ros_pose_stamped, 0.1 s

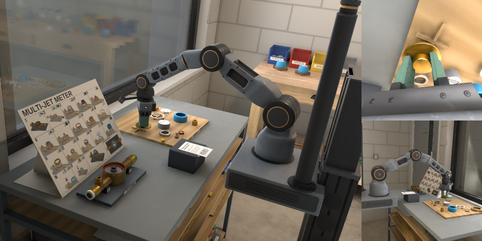R 635 -62 66, 0 0 -100, 55 -84 0, 31. Base. Camera -25 1240 694, 32 -87 -38, -92 -39 10
pose: {position: {x: 0.6346, y: -0.0615, z: 0.0656}, orientation: {x: 0.959, y: 0.285, z: 0.000, w: 0.001}}
gripper: {position: 0.0313}
base: {forward: 0.0000, left: 0.0000, turn_left: 0.000}

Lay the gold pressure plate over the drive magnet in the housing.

pose: {position: {x: 0.6209, y: -0.0076, z: 0.0725}, orientation: {x: 0.957, y: 0.289, z: 0.000, w: 0.001}}
gripper: {position: 0.0269}
base: {forward: -0.0001, left: 0.0000, turn_left: 0.000}
